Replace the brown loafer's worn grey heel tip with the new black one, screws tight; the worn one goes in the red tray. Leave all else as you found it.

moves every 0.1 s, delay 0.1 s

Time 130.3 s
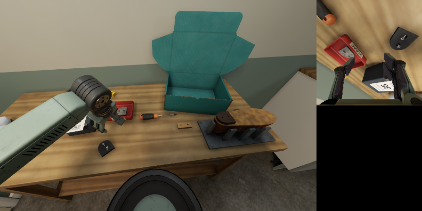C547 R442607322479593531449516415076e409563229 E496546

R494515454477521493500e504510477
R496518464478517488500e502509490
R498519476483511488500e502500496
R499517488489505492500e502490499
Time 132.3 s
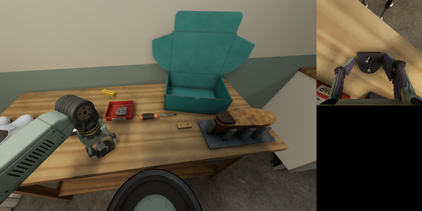C547 R440623302500600500425500434076e411569217 E496546

hold
hold
hold
hold
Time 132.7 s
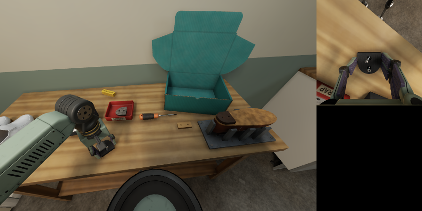C547 R440623302500600500425500434059e411569217 E496546

hold
hold
hold
hold
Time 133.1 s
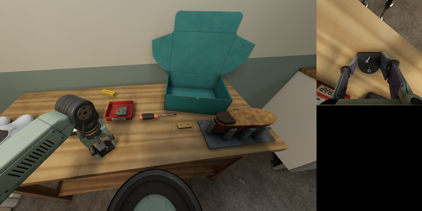C547 R440623302500600500425500434058e411569217 E496546

hold
R500494500
R500489500
R500486500
R501487500
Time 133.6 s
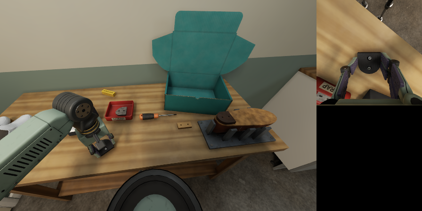C547 R440620302500600500425500434058e411568217 E496546

R506484501500499500500
R513481502500497500500
R525478504500494500500
R537477506500492500500
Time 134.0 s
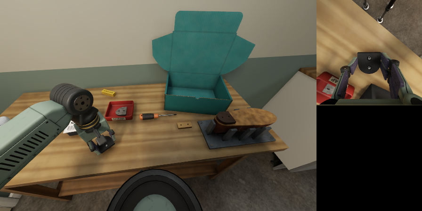C547 R446611303499600500428500430058e412562220 E496546

R542479507500490500500e501470526
R545481507500489499500e504467529
R546483507500490499500e505468530
R546484507500490499500e503479537
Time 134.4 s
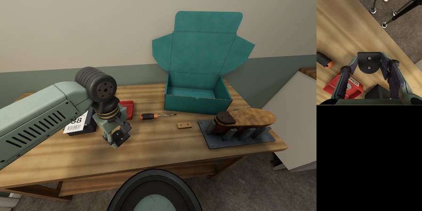C547 R464603306499600500439499420058e413548232 E496546

R547485507500489499500e501487544
R548485508500489499500e498497553
R547486508500489499500e502500559
R547487508500489499500e507498559
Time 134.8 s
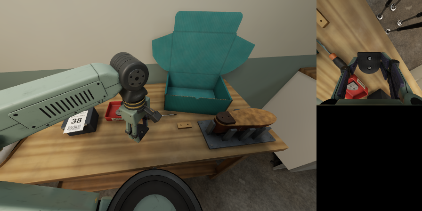C547 R482597309499600500451499413058e413544248 E496546

R548488507500489499500e513499562
R549488507500490499500e519497561
R548488508500490499500e524497559
R548488508501489499500e529499559
